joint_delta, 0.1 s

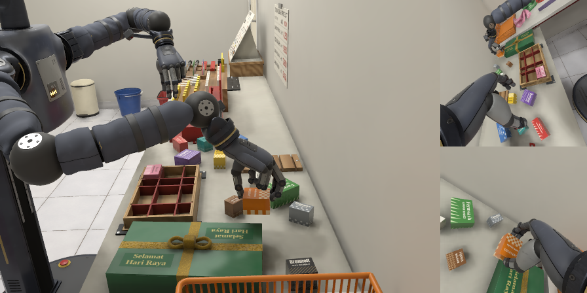R joints 63 49 -56 81 50 -68 35, 673 -344 110, 1 0 -100, 99 -11 1, 50, tips 15 14 124, 24 79 125, 6 80 125, -10 42 57, -21 41 52. L joints 108 55 -97 123 103 -54 -1, 428 102 231, 0 0 -100, -37 93 -1, 80, tips 15 1 124, 23 -94 126, 6 -94 125, -10 -40 66, -21 -39 60. Torso joints 613. Base. Camera 629 -1097 535, -4 92 -38, 100 2 -4

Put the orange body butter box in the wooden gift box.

R461565506633511477549485t504546484i498475494m499476493r499501499l500500500 L483570479503480502478501t500500500i500500500m500500500r500500500l500500500 B500500500
